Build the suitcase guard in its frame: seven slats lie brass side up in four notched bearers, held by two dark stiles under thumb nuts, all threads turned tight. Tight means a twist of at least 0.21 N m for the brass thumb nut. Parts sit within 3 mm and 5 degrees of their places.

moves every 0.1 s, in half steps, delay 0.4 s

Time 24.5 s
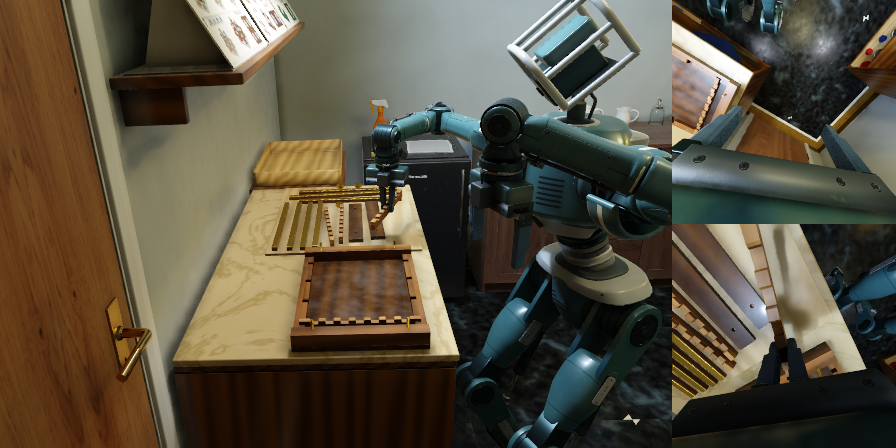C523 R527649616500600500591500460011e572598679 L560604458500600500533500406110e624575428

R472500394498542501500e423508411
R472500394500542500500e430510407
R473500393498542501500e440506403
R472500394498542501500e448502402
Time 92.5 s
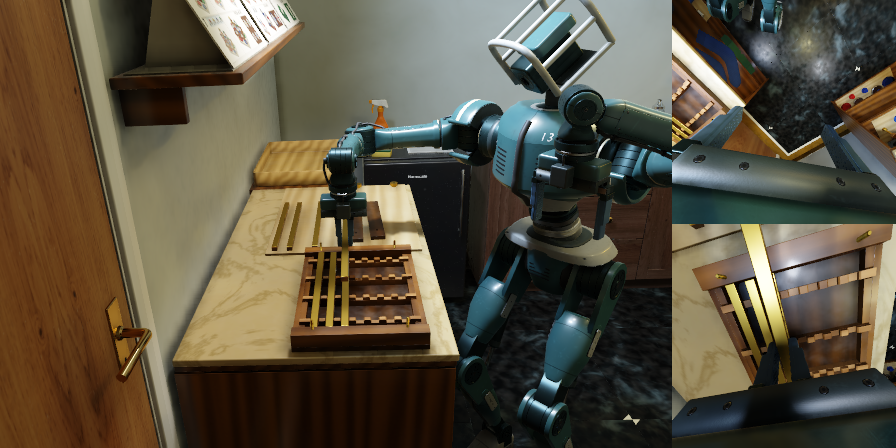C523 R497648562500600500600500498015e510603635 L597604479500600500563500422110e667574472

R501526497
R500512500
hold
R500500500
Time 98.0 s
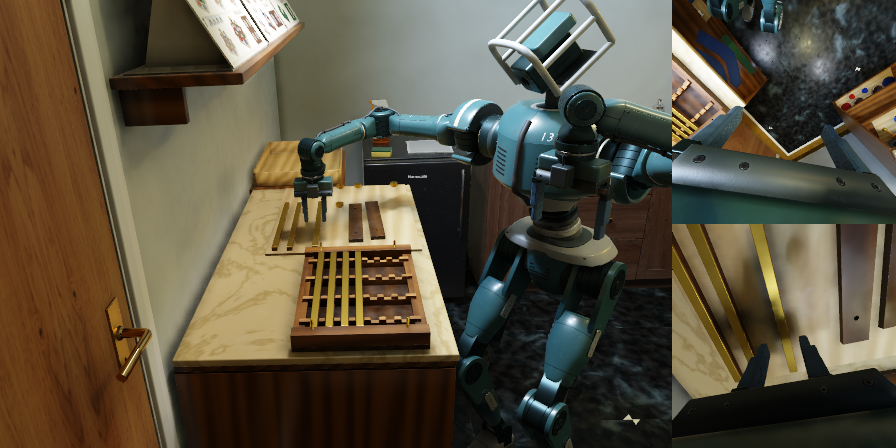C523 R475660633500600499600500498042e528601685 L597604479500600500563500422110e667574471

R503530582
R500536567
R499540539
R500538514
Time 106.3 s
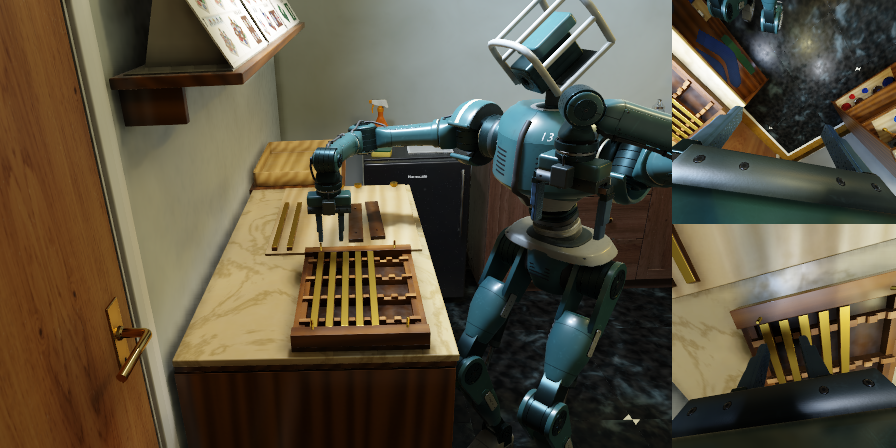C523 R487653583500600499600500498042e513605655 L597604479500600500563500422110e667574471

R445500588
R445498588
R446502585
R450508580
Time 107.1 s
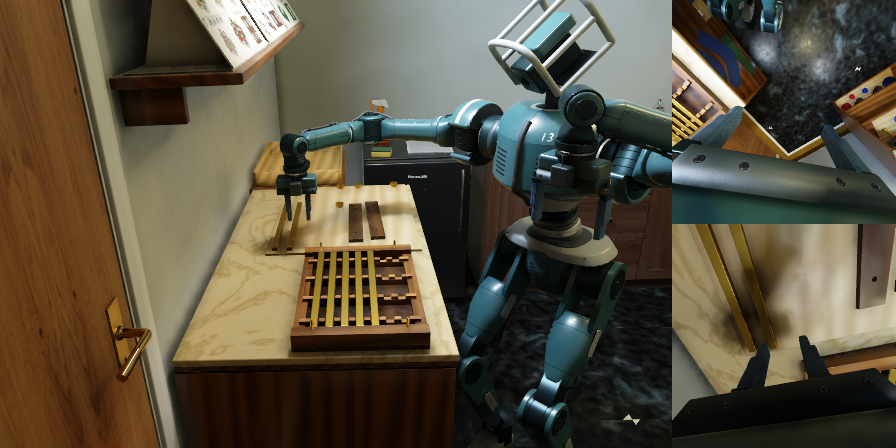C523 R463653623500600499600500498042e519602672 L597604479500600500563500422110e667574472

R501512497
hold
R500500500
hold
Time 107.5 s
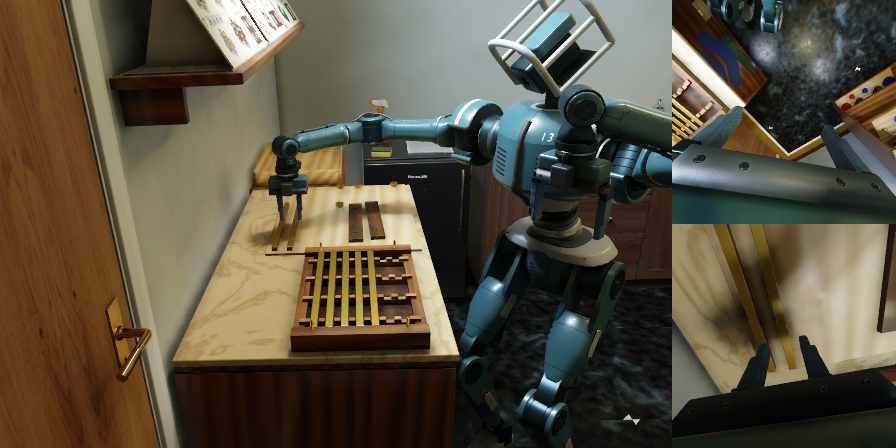C523 R457658633500600498600500498042e520603672 L597604479500600500563500422110e667574472

hold
R500506526500500500484
R501512552
R502518577
R502522587
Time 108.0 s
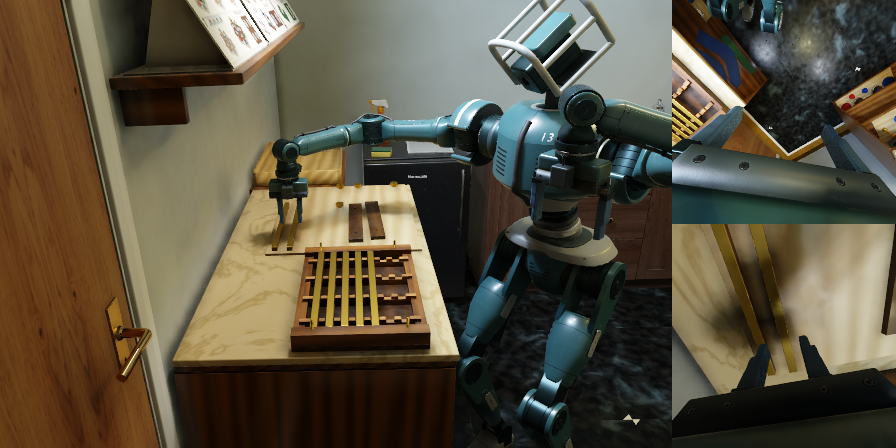C523 R457660632500600499600500498042e520604672 L597604479500600500563500422110e667574472

R500530584
R500538567
R501540538
R500538512
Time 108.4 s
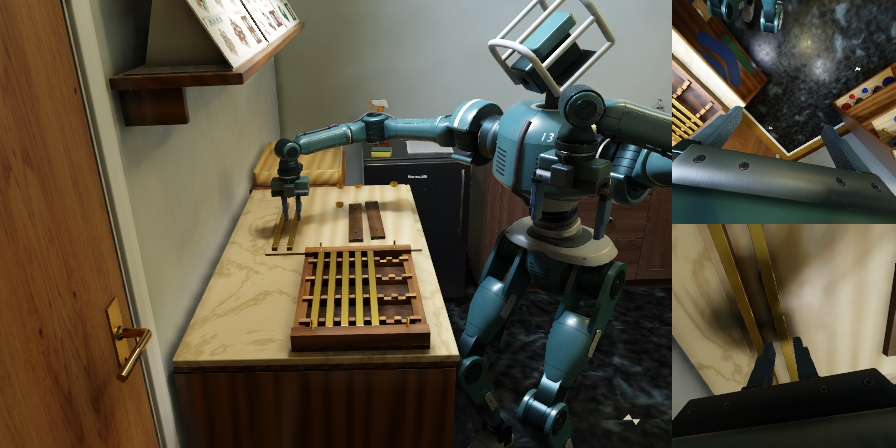C523 R457663645500600499600500498026e523603677 L597604479500600500563500422110e667574472

R500524500
R500508500
hold
R500500500500500500474
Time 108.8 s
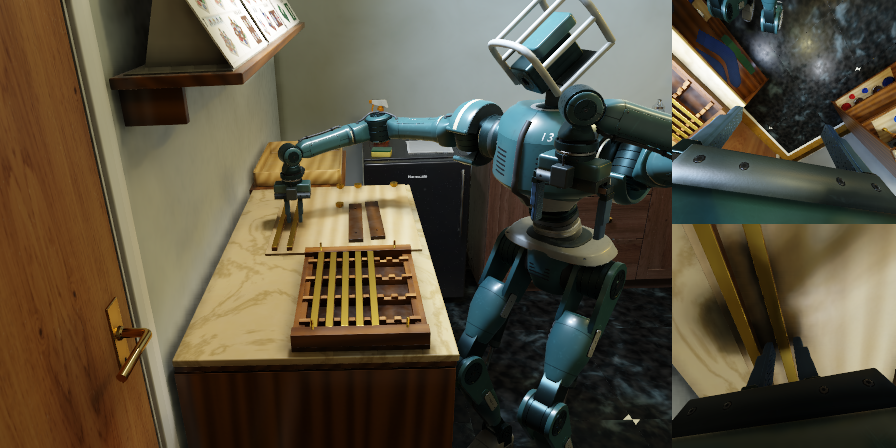C523 R457670656500600498600500498026e526604682 L597604479500600500563500422110e667574471

hold
hold
hold
hold
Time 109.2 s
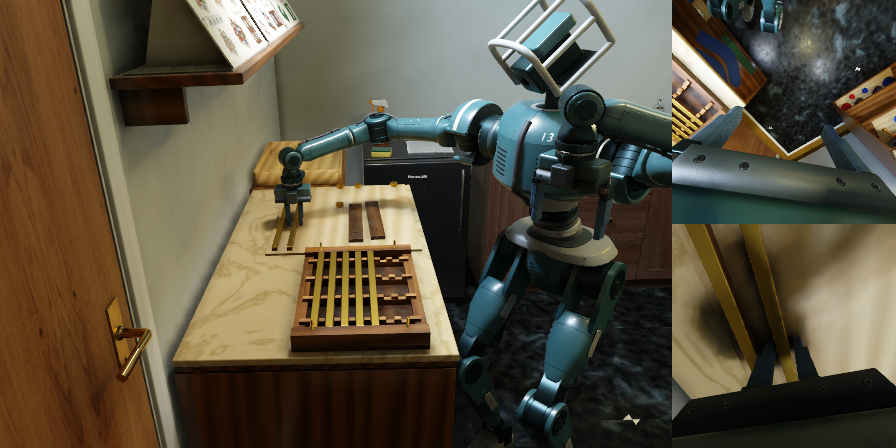C523 R457672656500600499600500498025e526604682 L597604479500600500563500422110e667574471

hold
R500468500
R500436500
R502410496
R509402485
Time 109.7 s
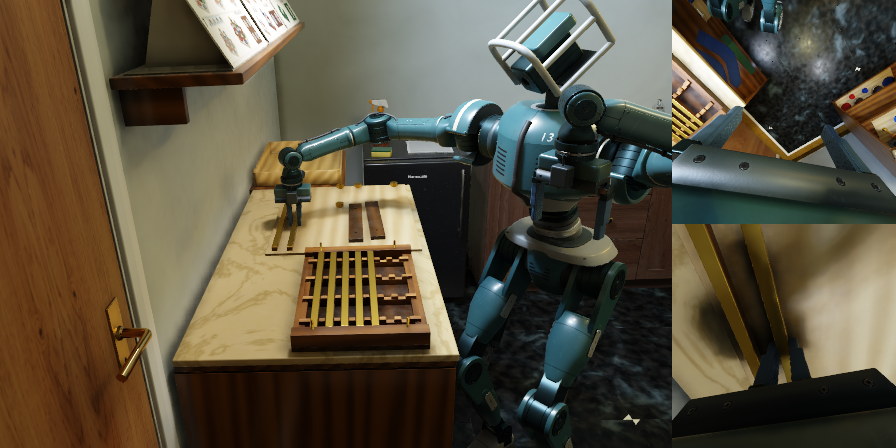C523 R457672656500600499600500498015e526605682 L597604479500600500563500422110e667574472

R524420456
R540448429
R549476413
R554492407e492494495
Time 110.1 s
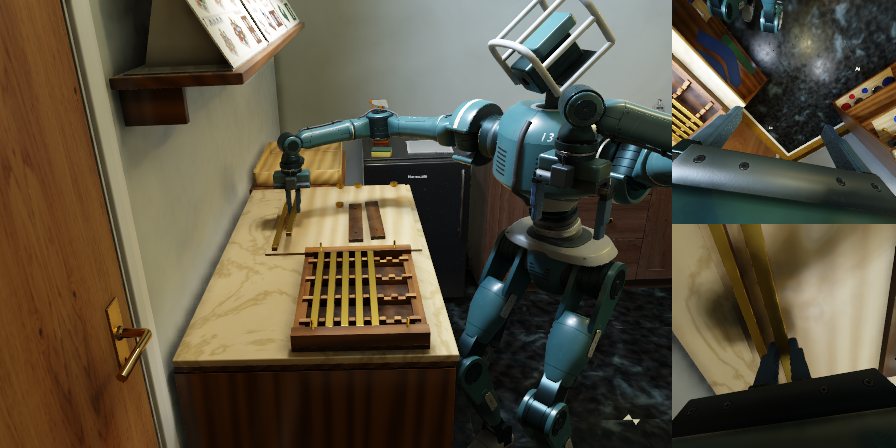C523 R457658656500600499600500498015e527602683 L597604479500600500563500422110e667574471

R555500405
R554500403
R555502402
R554500403
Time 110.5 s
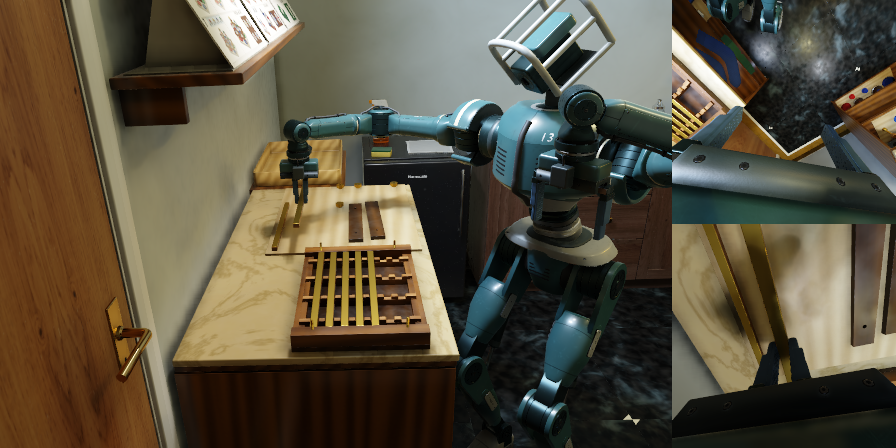C523 R466649640499600499600501498015e527601683 L597604479500600500563500422110e667574471

R555500405
R555500405
R555500405e472502449
R554498403
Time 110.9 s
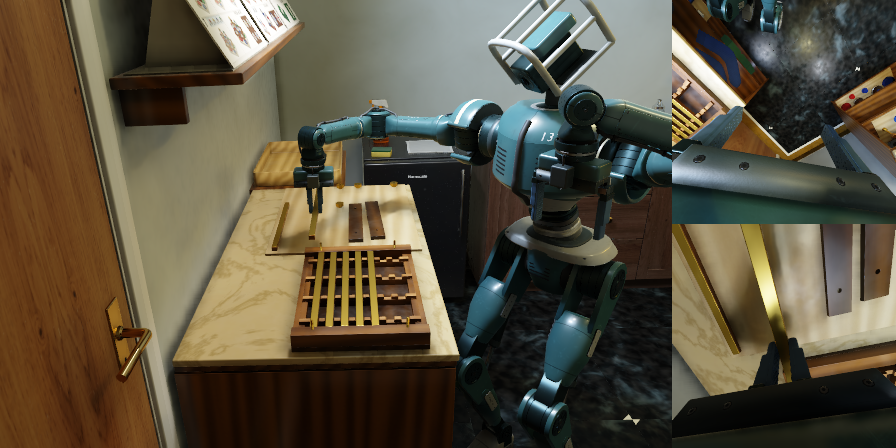C523 R478649620500600499600500498015e524601679 L597604479500600500563500422110e667574471

R554498403
R555500405
R555500405
R555500405
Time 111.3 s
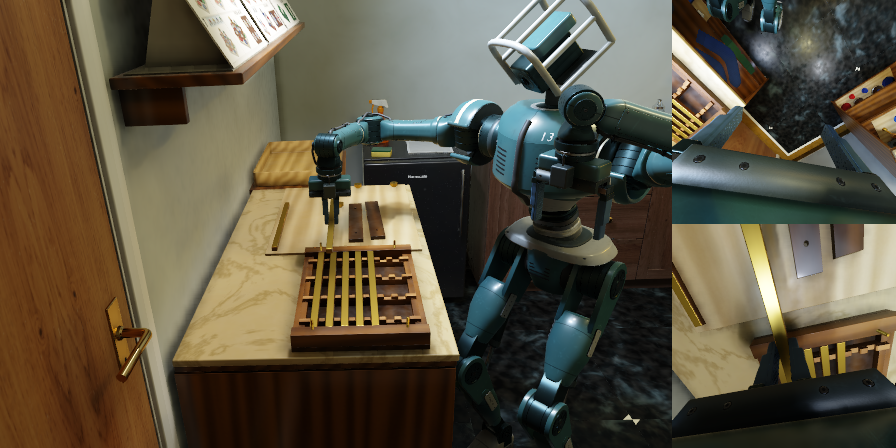C523 R489649599500600500600500498015e518602669 L597604479500600500563500422110e667574471

R555500405e484498413
R555500405
R555498405
R555500405
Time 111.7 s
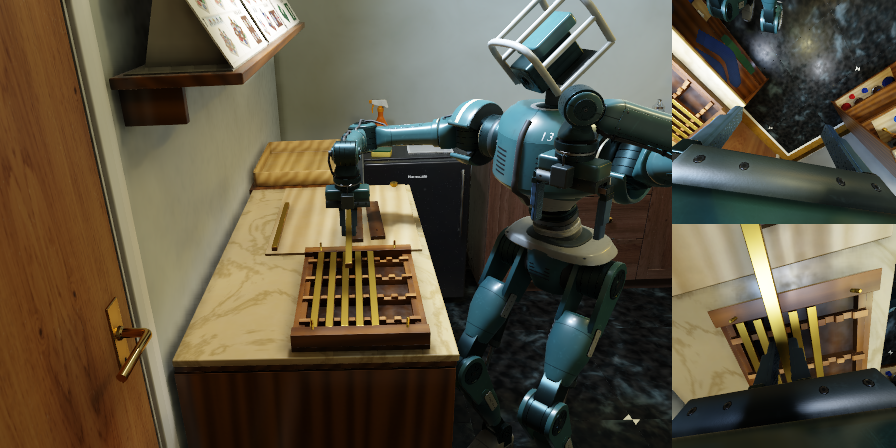C523 R501649579500600500600500498015e513604654 L597604479500600500563500422110e667574471

R553502409
R548508419
R529522450
R511534481
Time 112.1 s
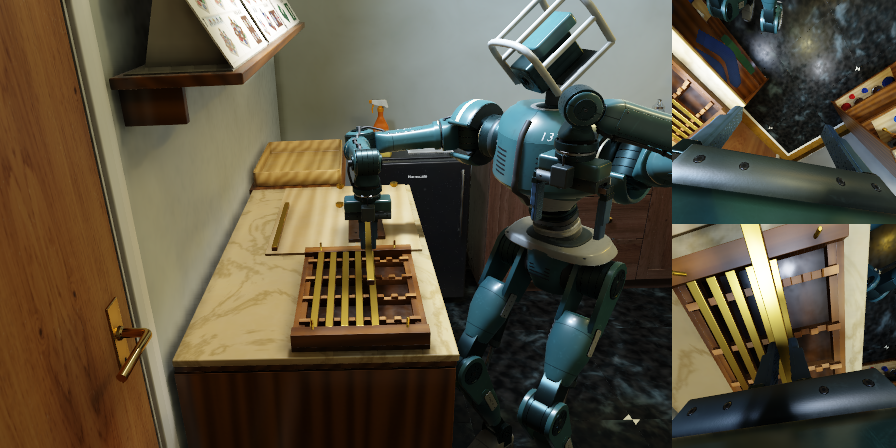C523 R512649558500600500600500498015e510604634 L597604479500600500563500422110e667574471

R501526497
R500512500
hold
hold
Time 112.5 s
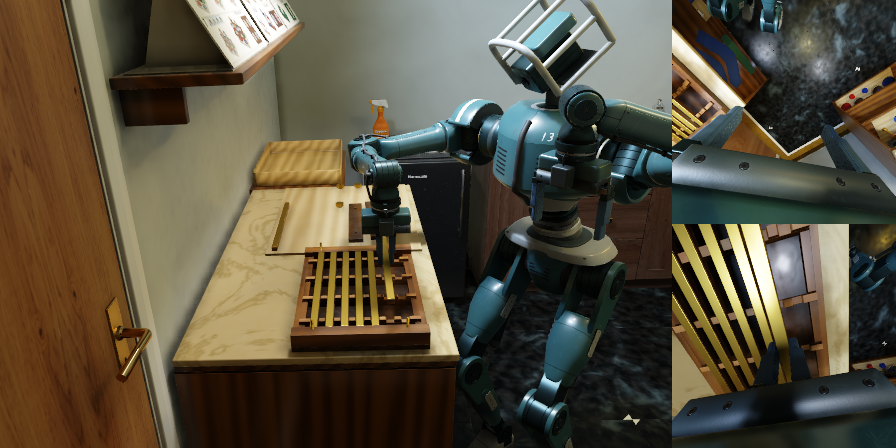C523 R520651544500600500600500498015e512606618 L597604478500600500563500422110e667574471

hold
R499522503504500499500
R499542506507500500500e503510493
R499544503
R500528500
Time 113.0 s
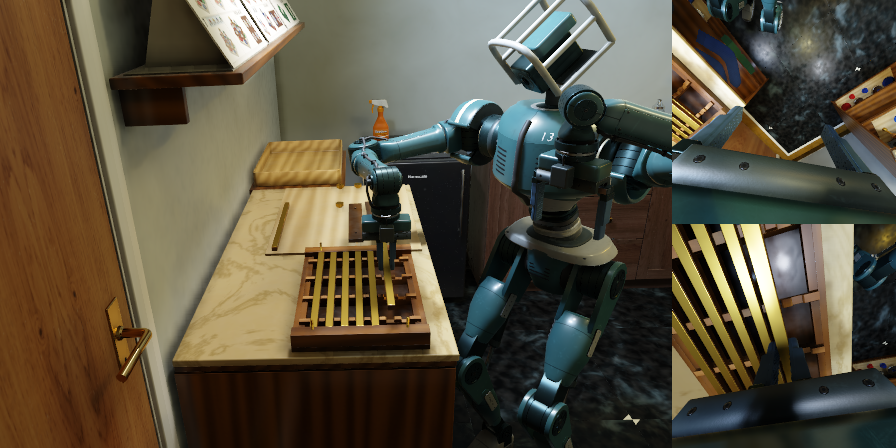C523 R520655544500600500600500498015e512608617 L597604479500600500563500422110e667574471

R501516497
R501508494
R499508496
R501512497497500499500
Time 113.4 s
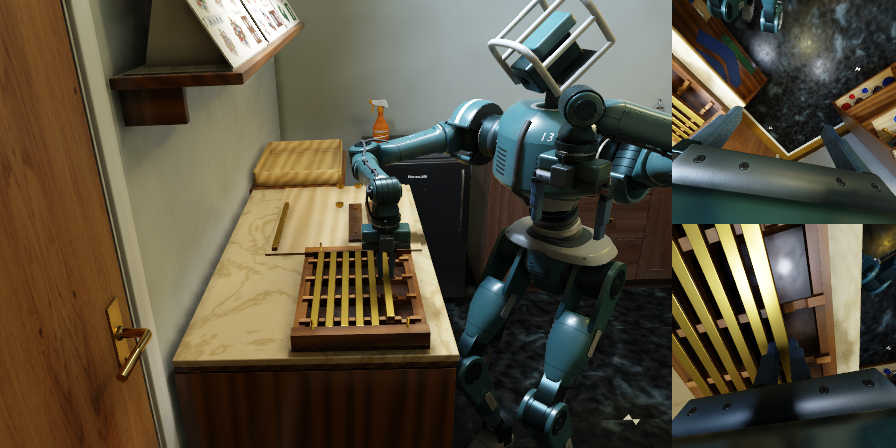C523 R520661544500600503600500498015e513610617 L597604479500600500563500422110e667574471

R501518497497500499500
R502518499496500501500
R502512499
hold
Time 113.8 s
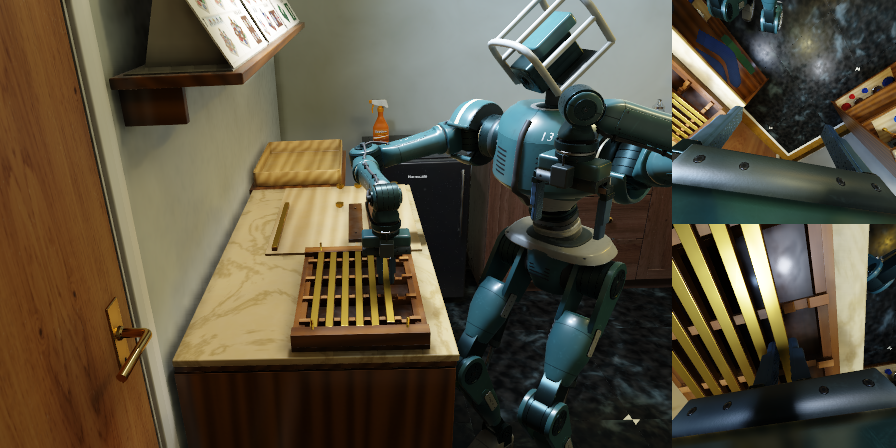C523 R520664544500600502600500498015e513611617 L597604479500600500563500422110e667574471

R499502498
hold
R499502498500500500510
R499502498500500500508
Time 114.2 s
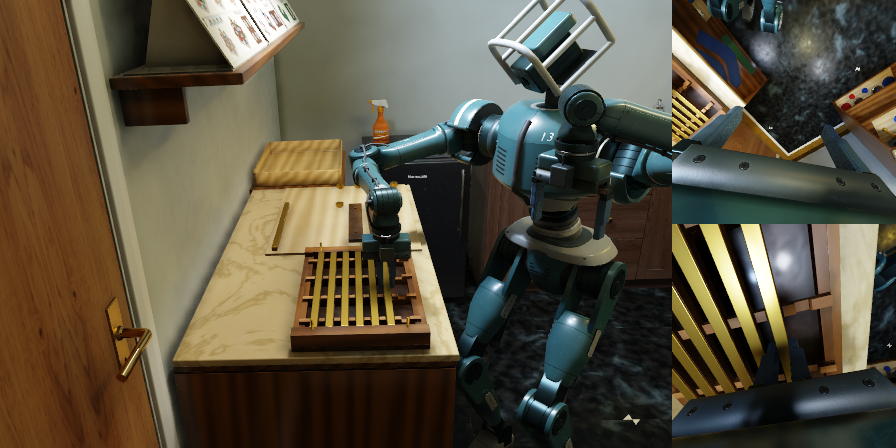C523 R520667544500600500600500498015e513613618 L597604479500600500563500422110e667574471

hold
hold
R500496500
R500472500
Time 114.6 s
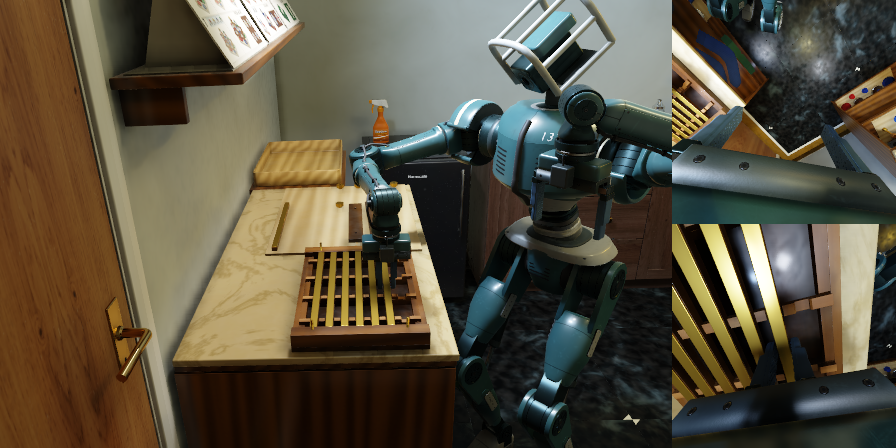C523 R520667544500600500600500498025e513613618 L597604479500600500563500422110e667574471

R496446505500500500519
R482434524
R465438545
R449462562
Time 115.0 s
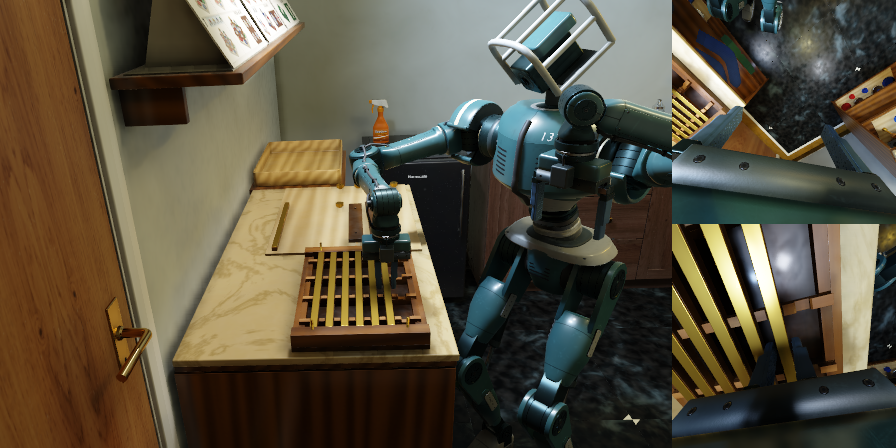C523 R520667544500600500600500498023e513613618 L597604479500600500563500422110e667574471

R438486574e491486575
R433500580e496492581
R433502580e501496578
R434502579500500500500e504492572
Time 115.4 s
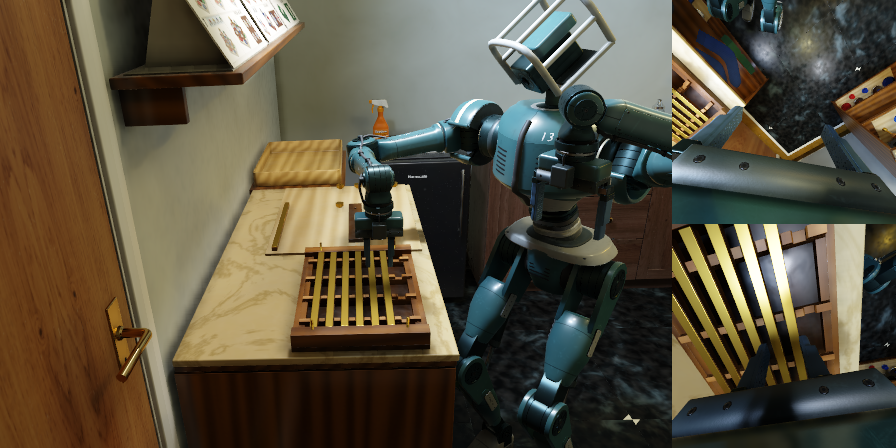C523 R515654550500600500600500498042e511608622 L597604479500600500563500422110e667574471

R434500579
R433500580
R433500580
R433500580
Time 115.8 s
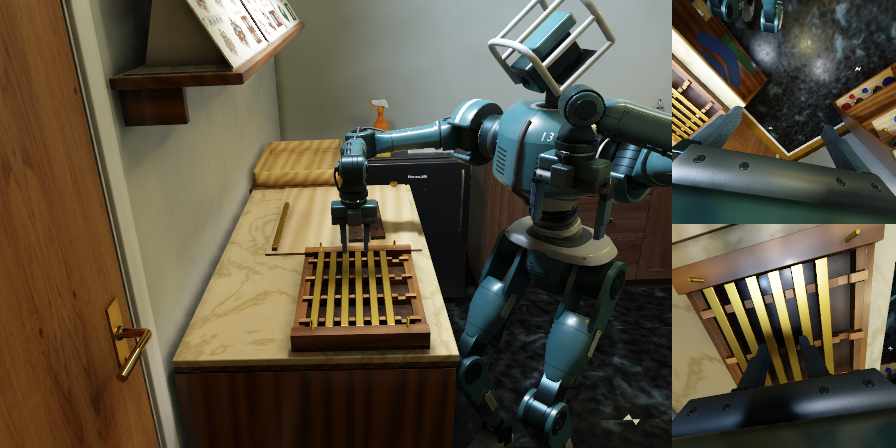C523 R503653565500600500600500498042e510606639 L597604479500600500563500422110e667574471

R433500580
R433500580
R433500577
R431500578
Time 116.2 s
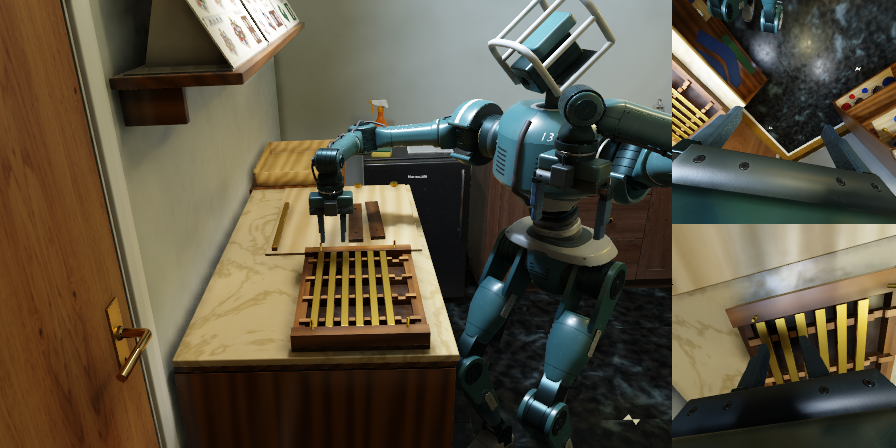C523 R487653584500600499600500498042e512605653 L597604479500600500563500422110e667574471

R433500580
R434500581
R434500579e506490513
R434500579
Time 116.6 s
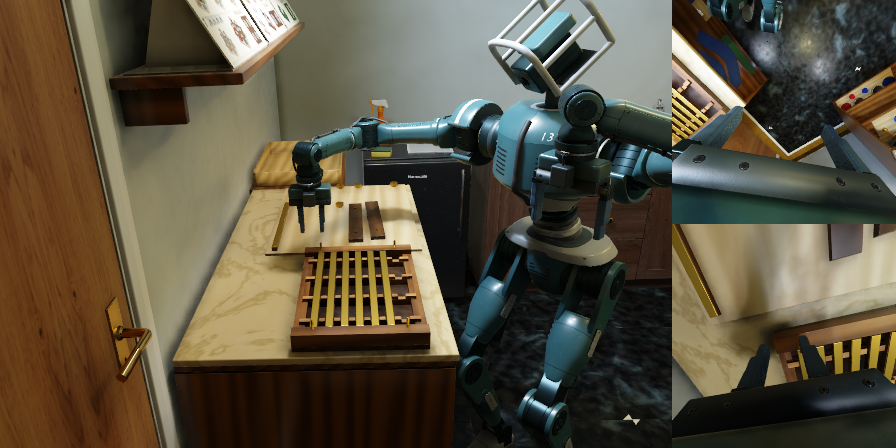C523 R472653601500600499600500498042e515604662 L597604479500600500563500422110e667574471

R434500579
R438508574
R448516563
R469526537
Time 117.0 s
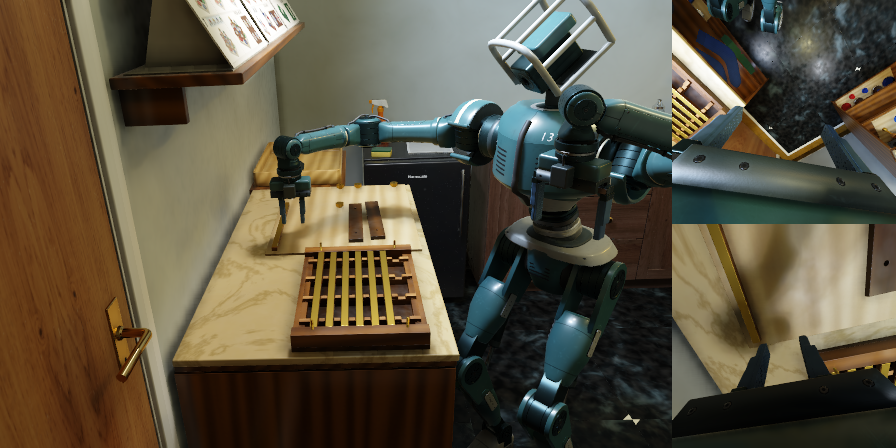C523 R458653618501600498600499498042e516603665 L597604479500600500563500422110e667574471

R489532512
R497524499
R499512498
hold
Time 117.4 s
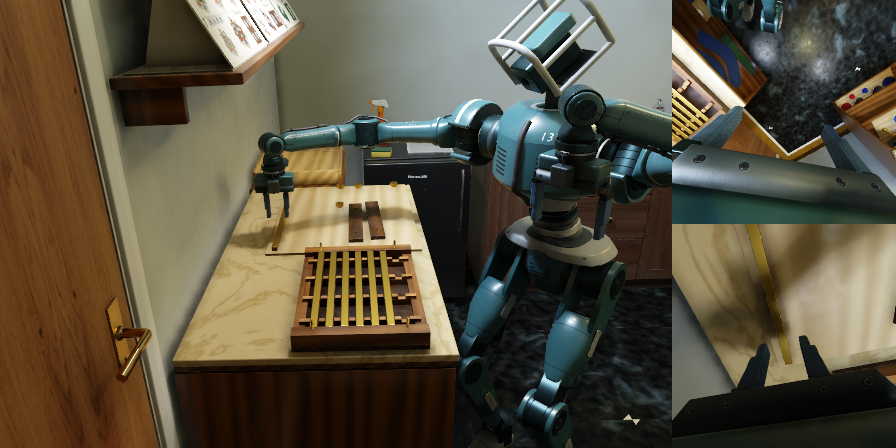C523 R446655633501600498600499498042e515603663 L597604479500600500563500422110e667574471

hold
hold
R501506523500500500484
R501512552
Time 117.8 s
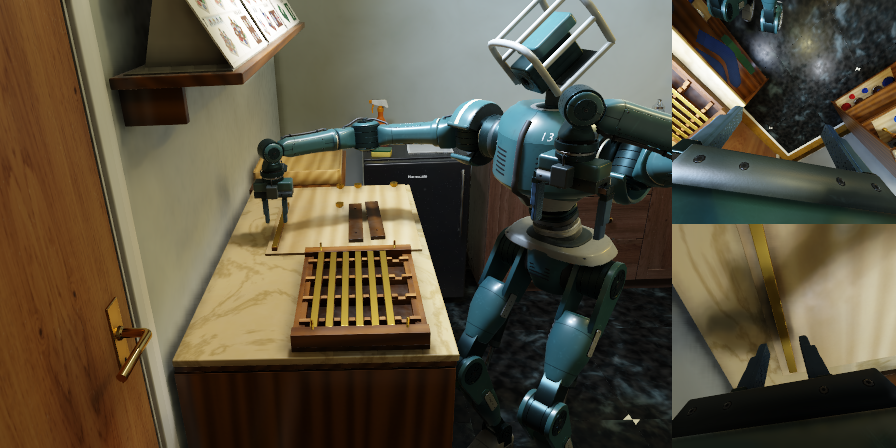C523 R446660633500600498600500498042e515605662 L597604479500600500563500422110e667574471

R501518578
R500524588
R500530581
R500536567
R501540538
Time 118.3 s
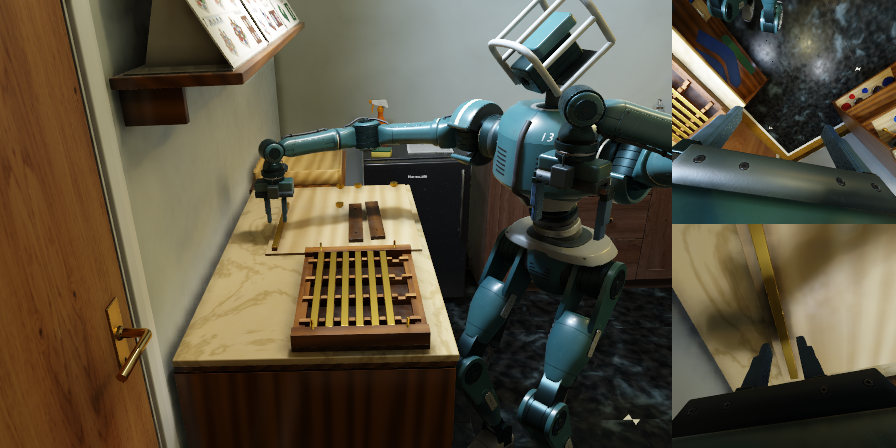C523 R446661639500600499600500498031e516605664 L597604479500600500563500422110e667574471

R499538513
R500524500
hold
R500500500
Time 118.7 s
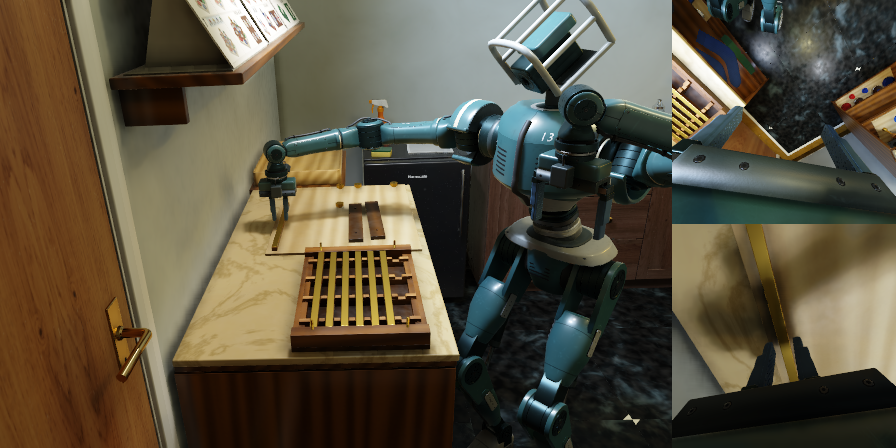C523 R446666654500600498600500498026e519606670 L597604479500600500563500422110e667574471

R500500500500500500474
hold
hold
hold
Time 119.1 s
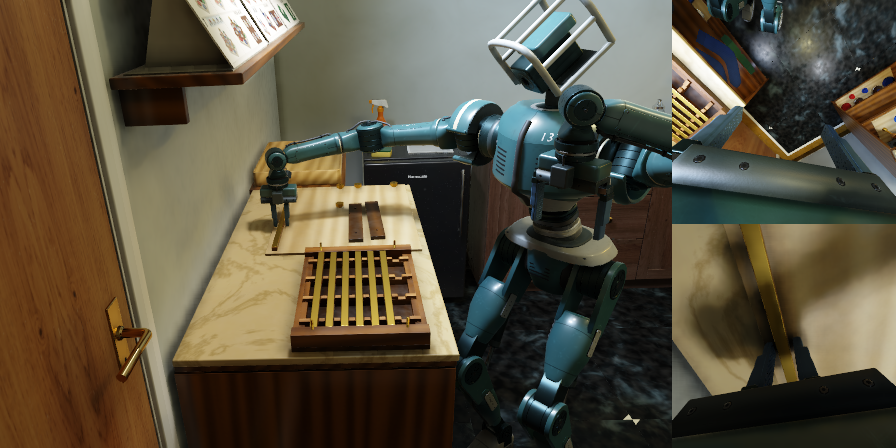C523 R446673657500600498600500498026e519608670 L597604479500600500563500422110e667574471

hold
hold
R500468500
R500436500e502470511
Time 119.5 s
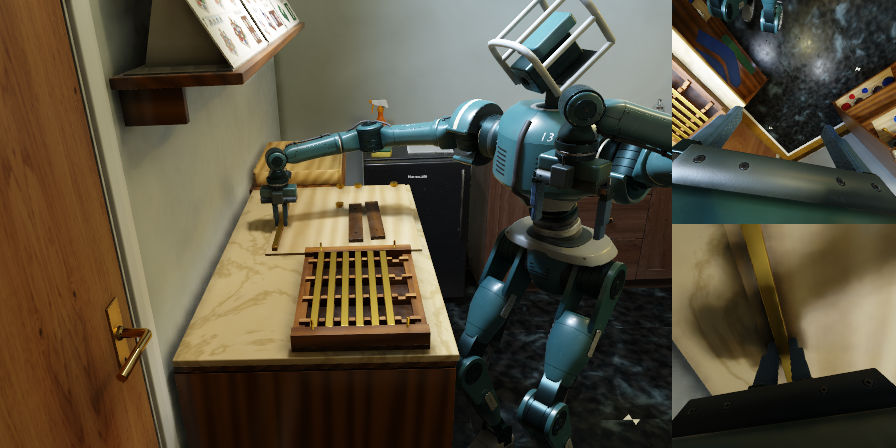C523 R446673657500600498600500498015e519608670 L597604479500600500563500422110e667574471

R502410496
R510402486
R529420460
R546448435
R558476420
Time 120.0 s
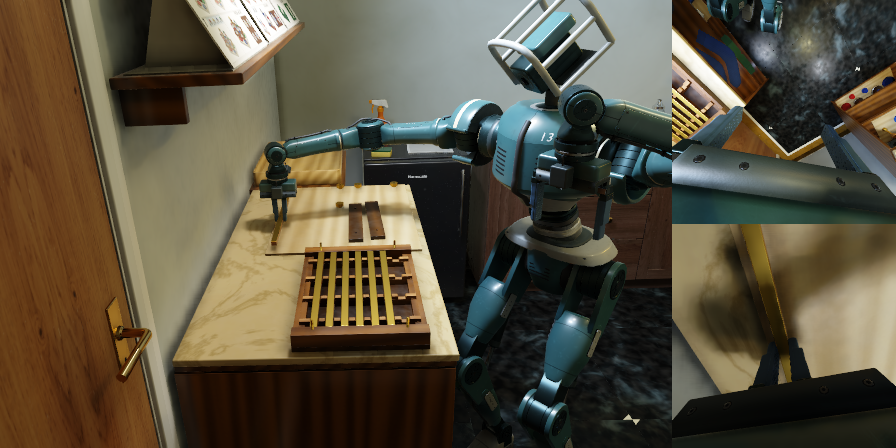C523 R446666657500600498600500498015e519605671 L597604479500600500563500422110e667574471

R565492413
R566500411
R565502410
R565502410
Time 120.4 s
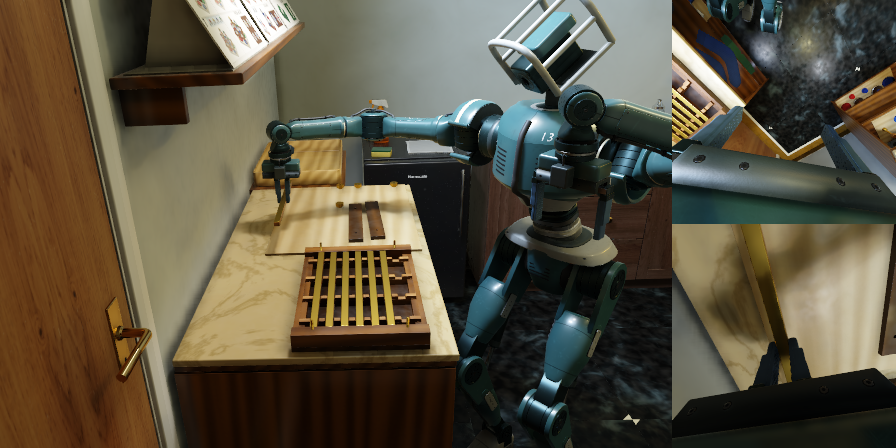C523 R452650649499600499600501498015e522601675 L597604479500600500563500422110e667574471

R567502409
R565500410e487500480
R565500410e484496475
R565500410
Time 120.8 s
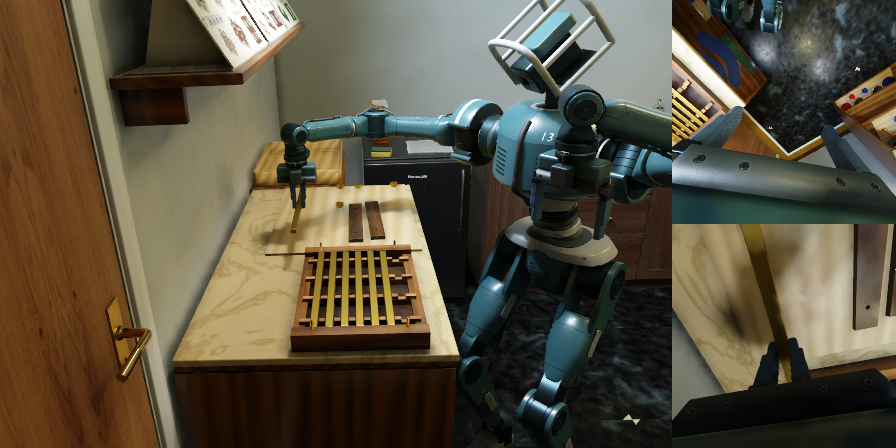C523 R465648631499600499600501498015e523601678 L597604479500600500563500422110e667574471

R565500410
R565500410
R565500413
R565500413
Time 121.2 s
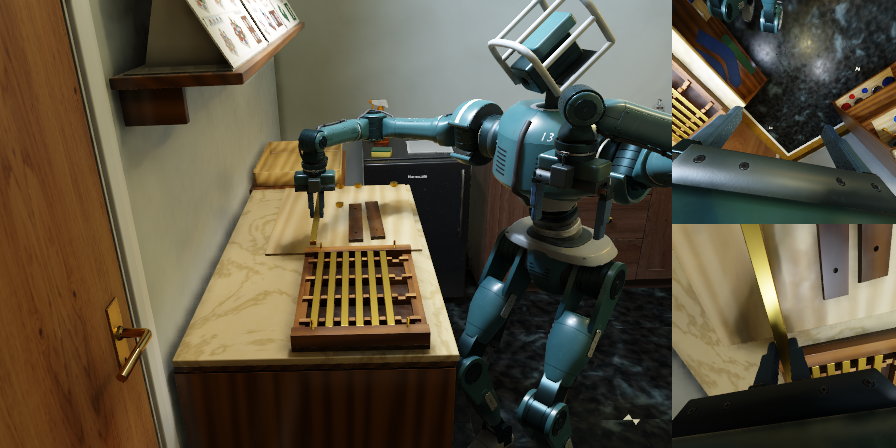C523 R479649611500600499600500498015e520601673 L597604479500600500563500422110e667574472

R565500413
R565500413
R565498413
R566498411e488502415
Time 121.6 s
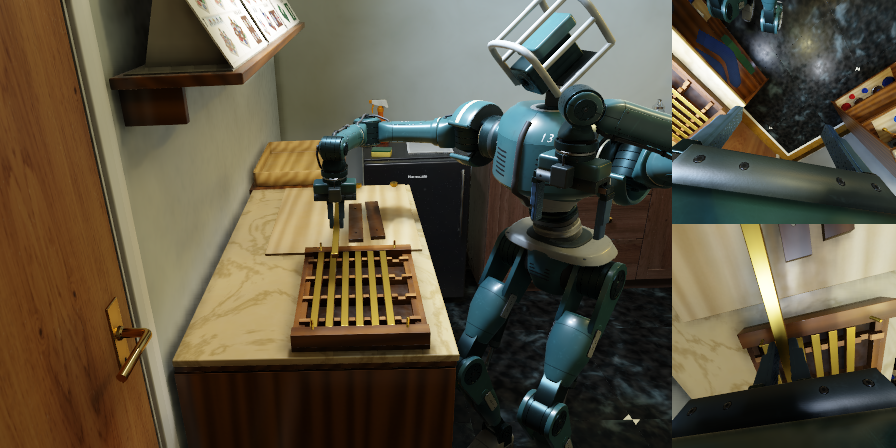C523 R493649592500600500600500498015e515603663 L597604479500600500563500422110e667575472

R565498410e492496410
R565500413
R563502414
R563502416
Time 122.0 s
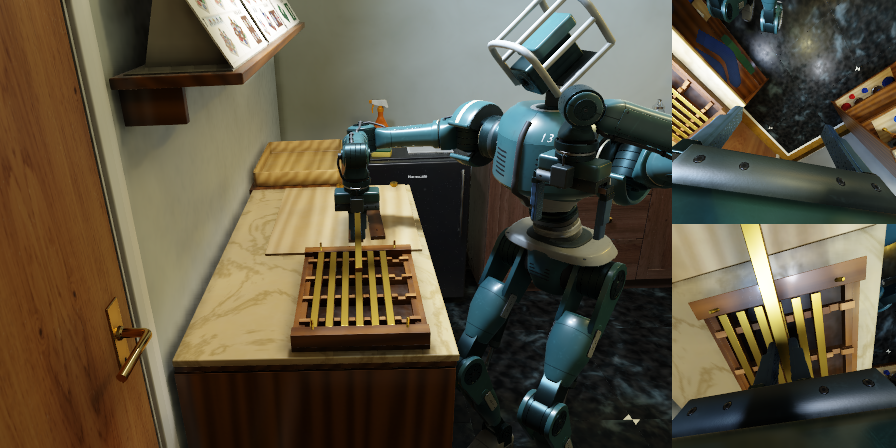C523 R507649573500600500600500498015e511605647 L597604479500600500563500422110e667575472

R558508424
R536522453
R514534481
R502526496
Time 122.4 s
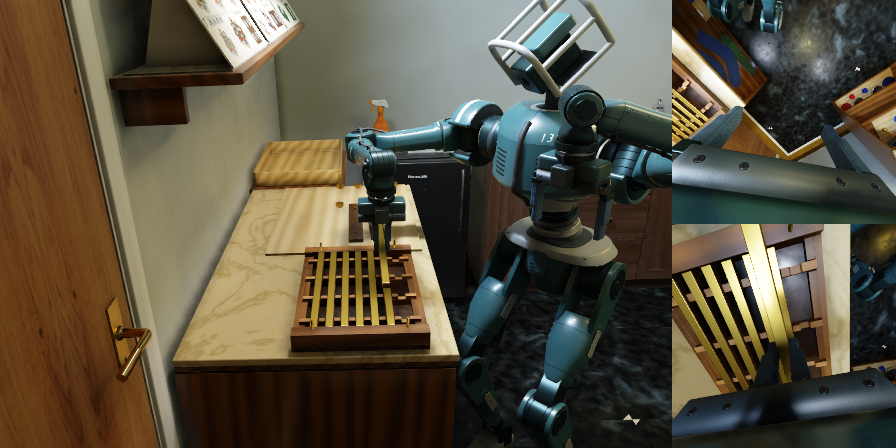C523 R519649557500600500600500498015e510605627 L597604479500600500563500422110e667574472

R500512500
hold
hold
hold
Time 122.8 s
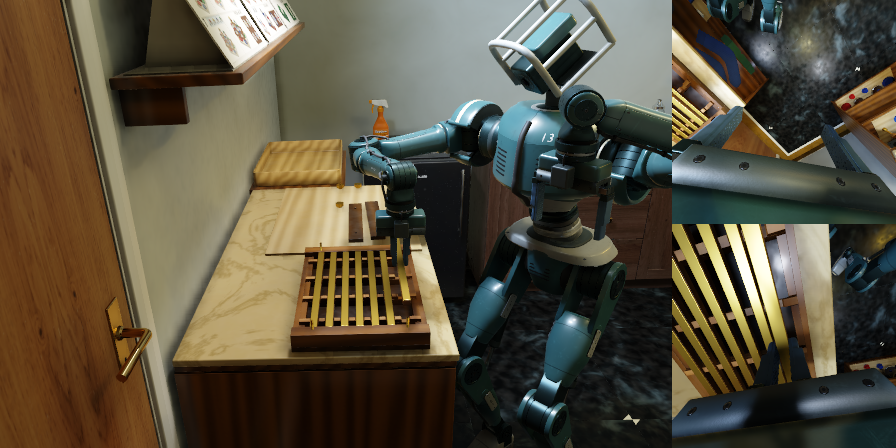C523 R528653543500600500600500498015e512607616 L597604478500600500563500422110e667574472

R499522503504500499500
R498542504507500500500
R499542503
R500528500
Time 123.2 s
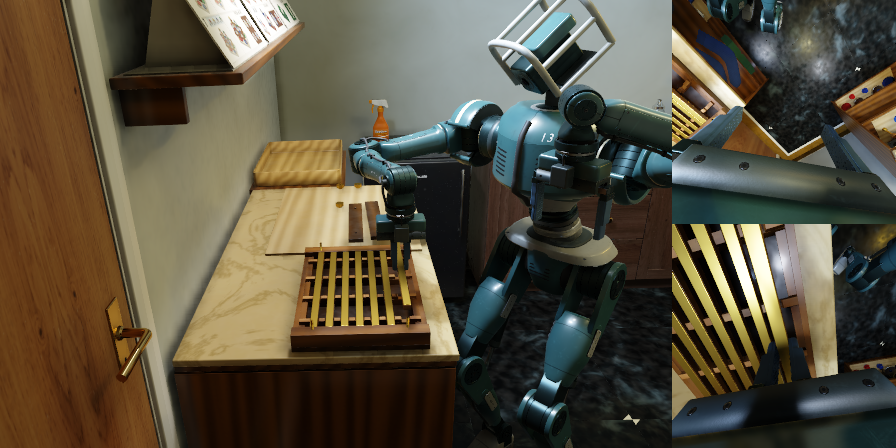C523 R528655543500600500600500498015e513608616 L597604479500600500563500422110e667574472

R501516497
R499510496
R499510496
R501512497497500499500
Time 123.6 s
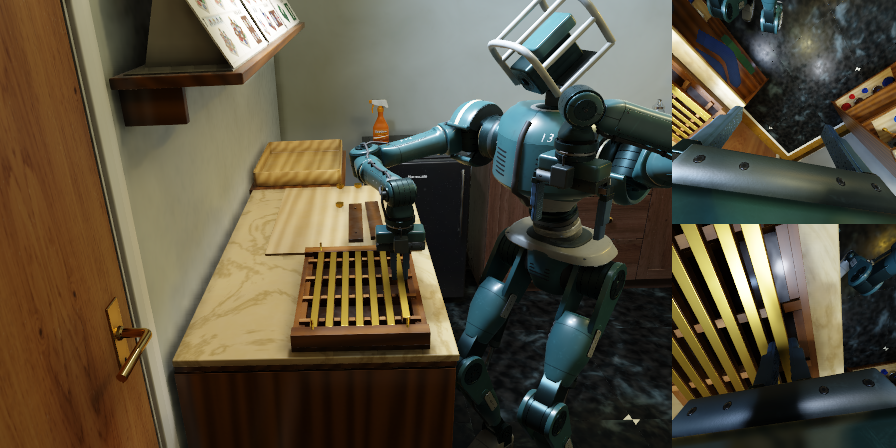C523 R528662544500600503600500498015e513611615 L597604479500600500563500422110e667574472

R501516497497500499500
R500518500497500499500e501504504
R500514500e499498503
hold
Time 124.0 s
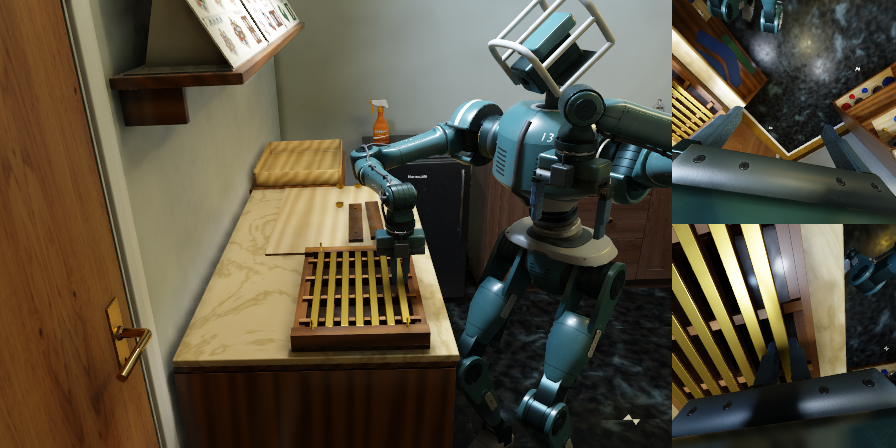C523 R528664544500600502600500498015e513613615 L597604479500600500563500422110e667574472

hold
hold
R499502498500500500510
R499502498498500501508
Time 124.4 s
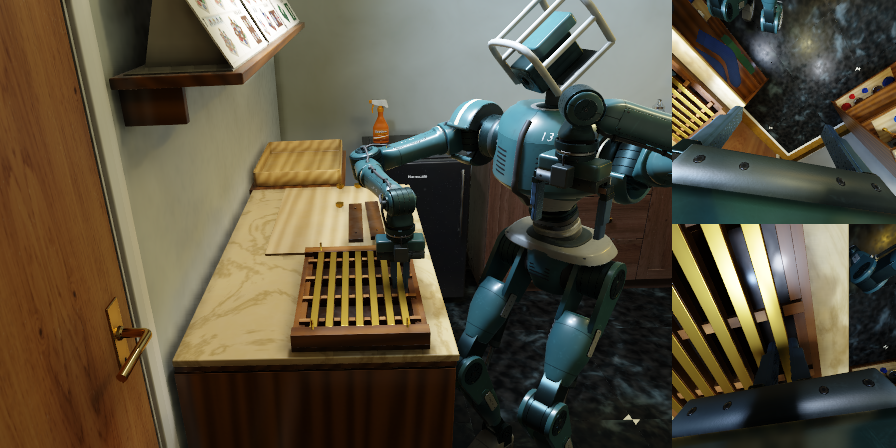C523 R528667544500600501600500498015e513613616 L597604479500600500563500422110e667574471

hold
R501500502500500500500
R500496500
R500478500
R500454500
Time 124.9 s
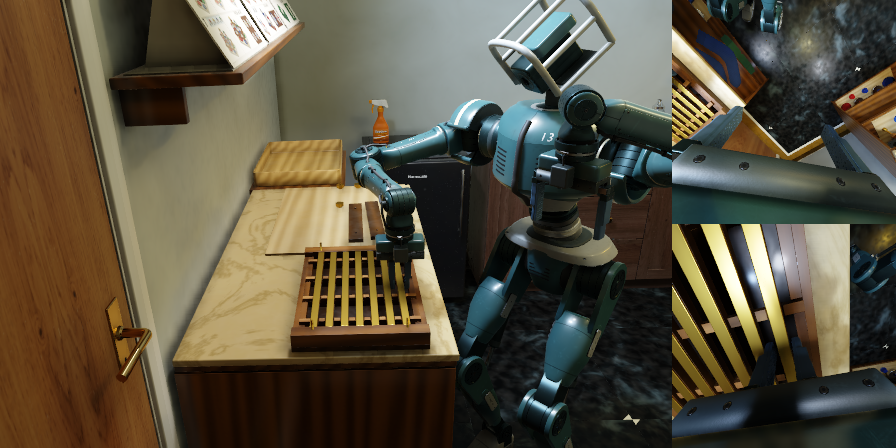C523 R528668543500600500600500498023e513613616 L597604479500600500563500422110e667574471

R500434500
R500424500
R500432500
R500450500
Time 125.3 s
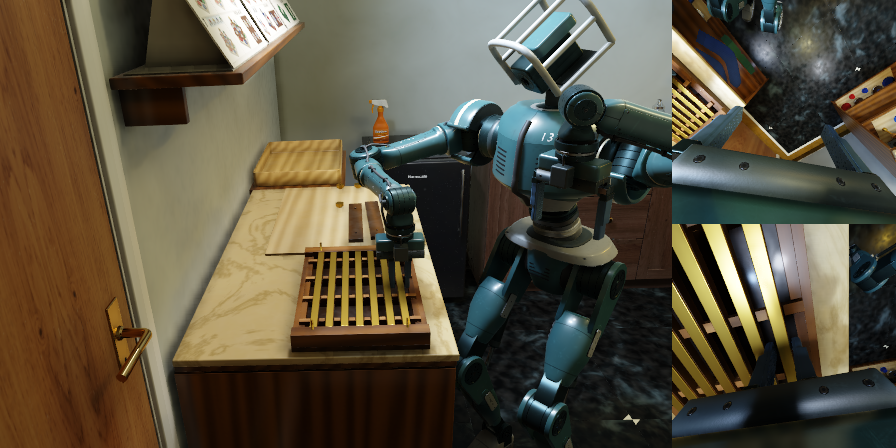C523 R528666543500600500600500498023e513612616 L597604479500600500563500422110e667574471

R500472500
hold
hold
hold
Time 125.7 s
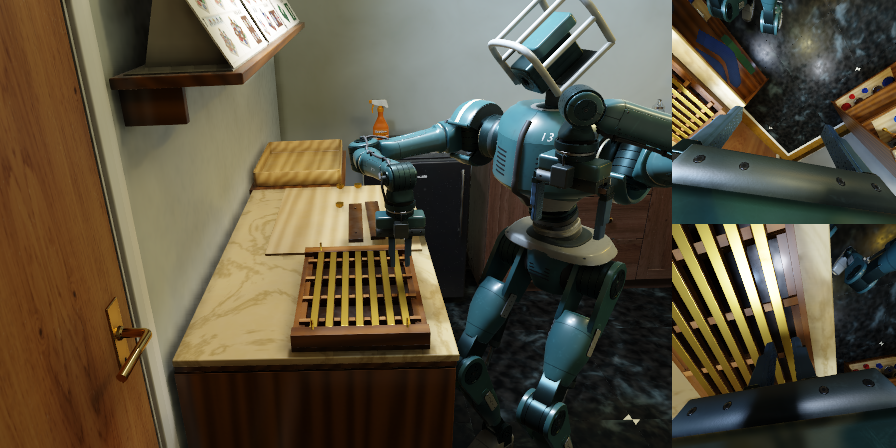C523 R528651544500600500600500498023e512606616 L597604479500600500563500422110e667574471

B501502498
B505507494
B510514488
B514521482
B518527476
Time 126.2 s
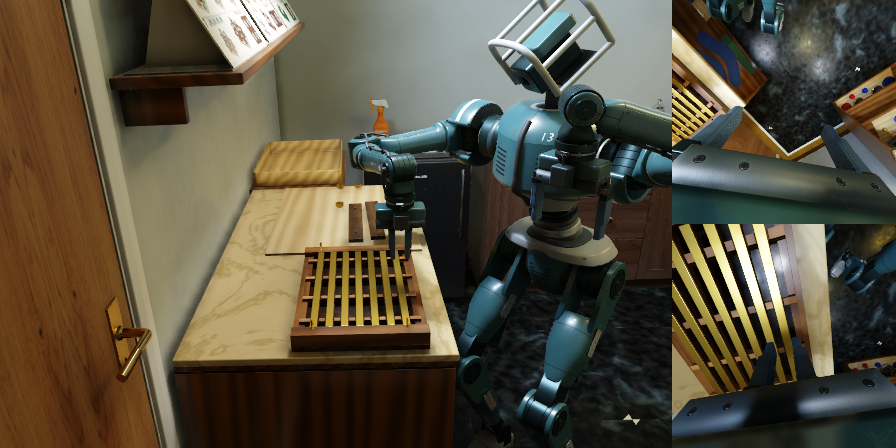C523 R528648544500600500600500498023e512605615 L597604479500600500563500422110e667574471

B521531473
B522533471
B522532472
B520529474
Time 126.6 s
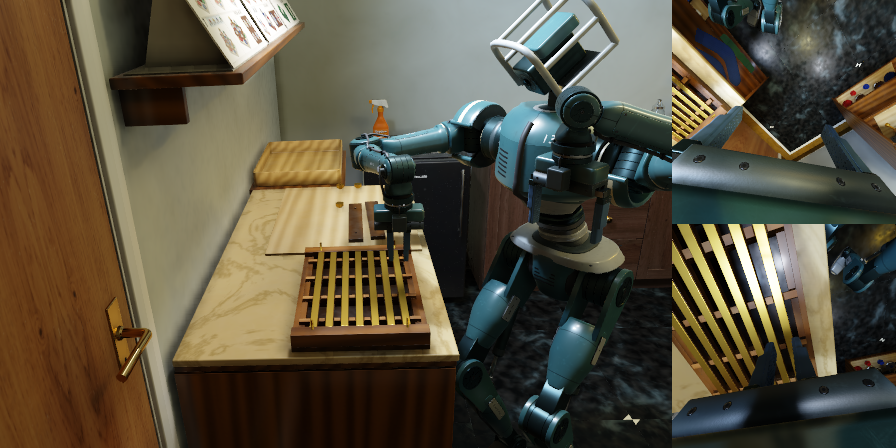C523 R527648541500600500600500495023e513605613 L593604474500600500560500420110e664574464

B517525478
B513520482
B509513488
B504506495
